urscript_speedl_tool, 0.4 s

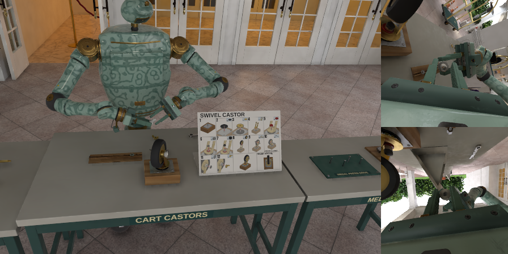R -160 697 1210, 92 36 16, -23 16 96, 24. L -131 679 1217, -72 36 -60, -63 -71 32, 30. Base. Camera 902, 3 50 86, 100 -6 0

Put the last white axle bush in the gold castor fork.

speedl(in_tool([0.082, -0.031, -0.051, 0.01, 0.14, 0.16]), a=5) # right
rq_move(255) # right
speedl(in_tool([0.009, -0.003, -0.109, 0.05, 0.01, 0.02]), a=5) # left
rq_move(186) # left
set_base([0.000, 0.000, 0.000])
